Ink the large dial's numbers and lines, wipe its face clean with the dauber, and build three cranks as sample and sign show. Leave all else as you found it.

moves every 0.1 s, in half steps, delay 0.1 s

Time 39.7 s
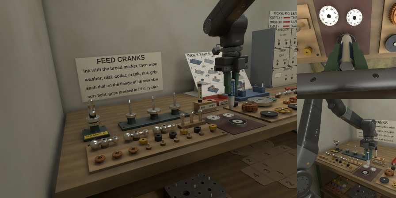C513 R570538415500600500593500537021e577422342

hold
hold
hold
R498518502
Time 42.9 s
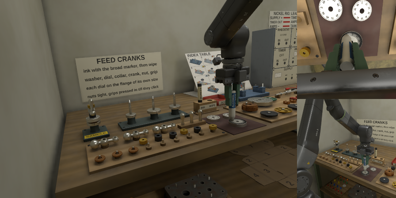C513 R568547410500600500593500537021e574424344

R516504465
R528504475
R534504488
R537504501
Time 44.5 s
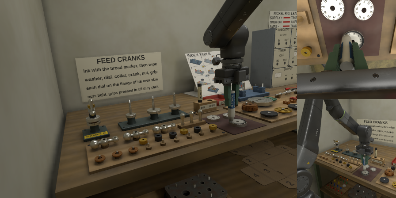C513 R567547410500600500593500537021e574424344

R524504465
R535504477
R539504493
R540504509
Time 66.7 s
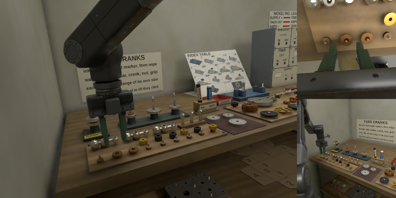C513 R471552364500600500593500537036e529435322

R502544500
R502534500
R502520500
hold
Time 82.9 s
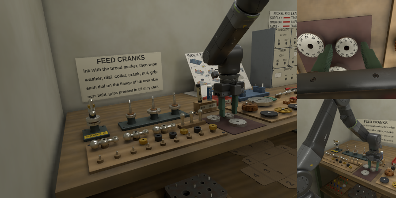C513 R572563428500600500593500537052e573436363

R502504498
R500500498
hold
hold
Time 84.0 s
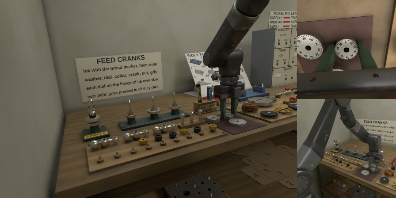C513 R573564427500600500593500537041e573437365

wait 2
R500492498
R496480499
R475452498
R449430497
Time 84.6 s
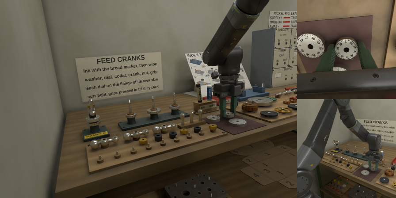C513 R572561427500600500593500537041e573437364

R424428497
R408440498
R396454499
R392462499
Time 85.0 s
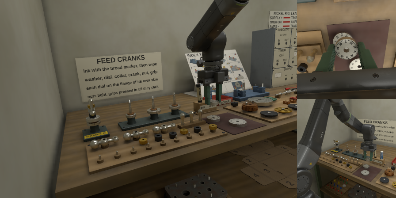C513 R554548427500600500593500537041e568432356

R392468497
R392470497
R392470497
R392470499
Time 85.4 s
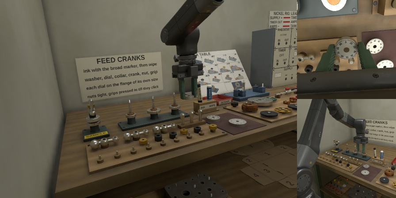C513 R530541427500600500593500537041e558433353

R392472499
R390476498
R390484498
R390492498
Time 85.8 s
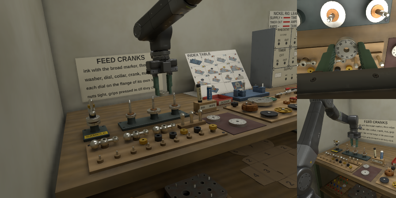C513 R506535427500600500593500537041e547438352

R388498500
R392500499
R408500498
R431498498
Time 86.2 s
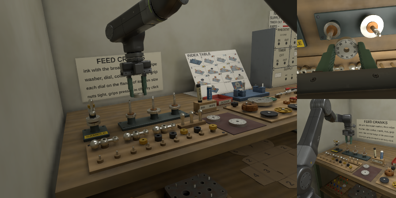C513 R482535427500600500593500537041e534448354

R463498499
hold
hold
hold
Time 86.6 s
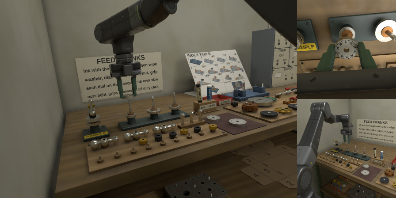C513 R475536427500600500593500537041e528454355

hold
hold
R504496499
hold
R504496499
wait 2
R502504500
R504512499
R504524499
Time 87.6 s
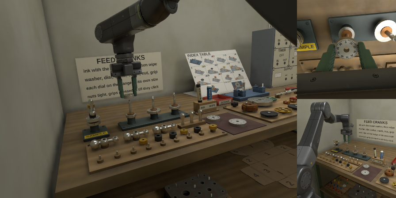C513 R475536427500600500593500537041e528454355

R504532497
R502540498
R502544498
R502546500
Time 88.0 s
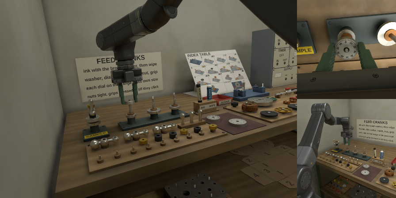C513 R475543427500600500593500537041e527455356

R502538500
R502522500
hold
hold
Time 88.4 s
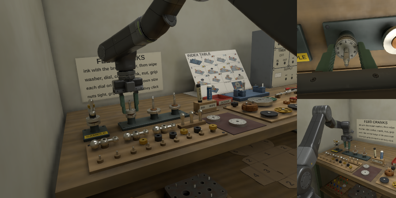C513 R475551427500600500593500537041e526458357

R502498500500500500510
R502498500500500500509
hold
hold
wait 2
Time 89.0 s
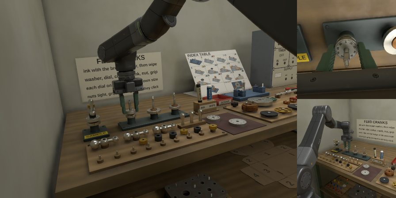C513 R475551427500600500593500537048e526458357

R504496499
R504478497
R502458498
R502438498
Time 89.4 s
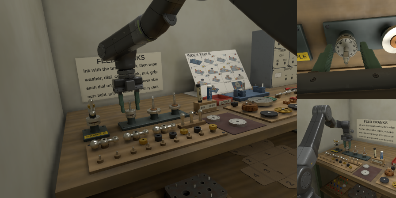C513 R475549427500600500593500537050e526458357

R508430499500500500518
R541442492
R578464484
R602482479
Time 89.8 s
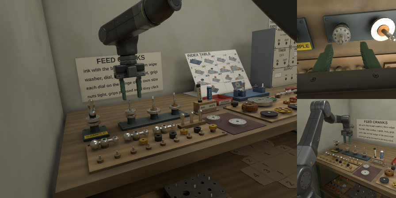C513 R481537426500600500593500537050e530451354

R608494478
R610504478
R610508478
R610514478
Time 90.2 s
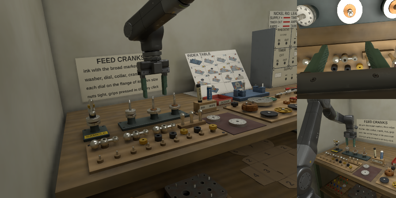C513 R504536422500600500593500537068e544438350

R608518478
R608520478
R608520478
R608522476
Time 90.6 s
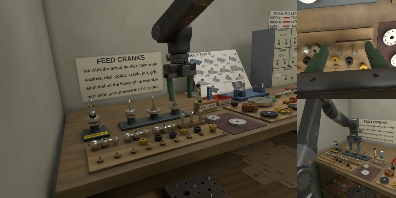C513 R527540417500600500593500537068e555430346

R606522477
R606522479
R606524479
R606528479
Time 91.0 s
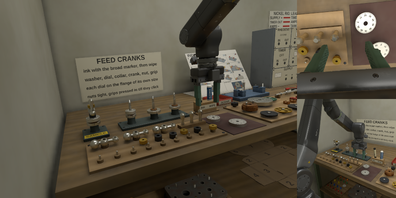C513 R550546413500600500593500537068e565426345

R600532480
R584528483
R564522484
R535512490
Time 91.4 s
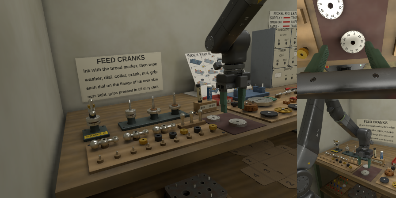C513 R570552409500600500593500537068e574425346

hold
hold
R500498498
hold
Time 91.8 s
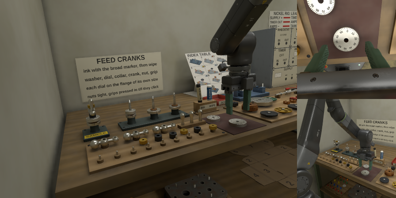C513 R573553408500600500593500537068e575425347

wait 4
R499528496
R499556496
R500554498
R500534498
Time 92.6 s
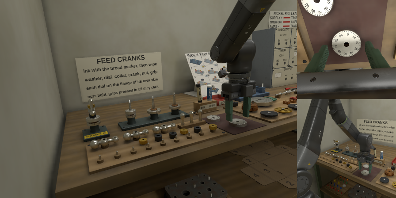C513 R573561408500600500593500537068e574428351

R500516498
hold
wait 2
R500498498500500500480
hold
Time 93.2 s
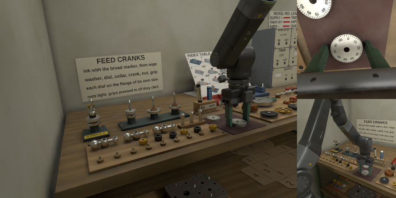C513 R573564408500600500593500537068e573430354

hold
hold
hold
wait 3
R502490498
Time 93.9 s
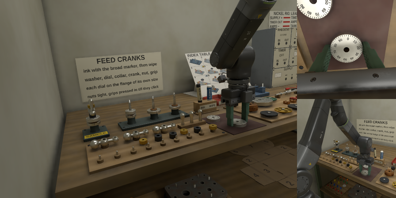C513 R573564408500600500593500537057e573430354

R498480498
R477458508
R452438517
R431432525
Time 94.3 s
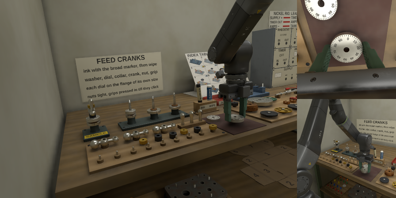C513 R569558409500600500593500537057e573428352

R420438529
R412448532
R408456533
R406464533
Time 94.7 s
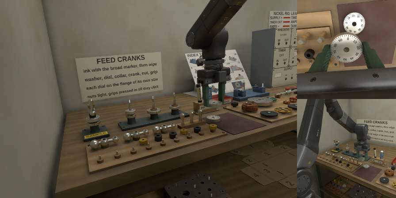C513 R551546416501600500593500537057e567427347

R407470535
R405474536
R405474536
R404474534
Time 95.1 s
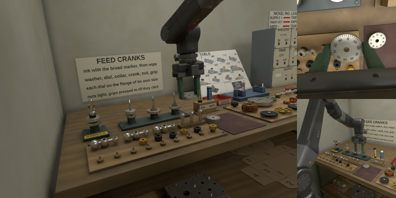C513 R530540424501600500593500537057e559431350

R404476534
R403482536
R405488536
R420494529
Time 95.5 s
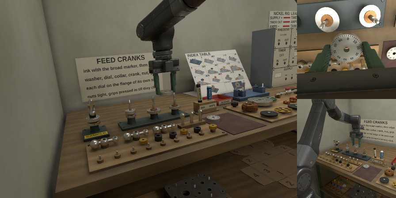C513 R509535432501600500593500537057e548439355

R441496523
R470496512
hold
hold
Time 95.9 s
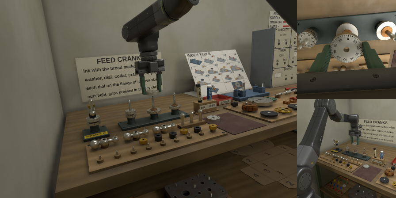C513 R498535436500600500593500537057e540447359

hold
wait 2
R504498499
hold
hold
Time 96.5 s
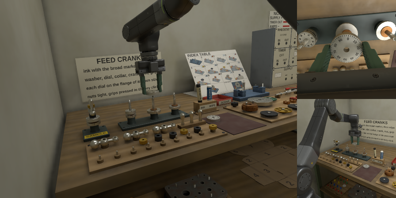C513 R498535436500600500593500537057e540447359

hold
R502502500
R504512499
R504524497
R502532498
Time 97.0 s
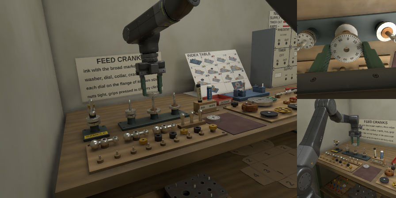C513 R499538436500600500593500537057e540448359

R502538498
R502544498
R502544500
R502538500
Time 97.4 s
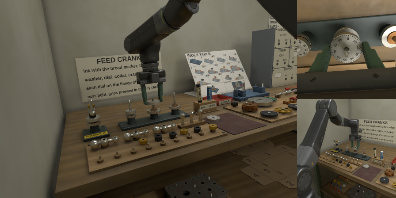C513 R498547436500600500593500537057e539451361

R502520500
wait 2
R502500498500500500510
R502500498500500500509
hold
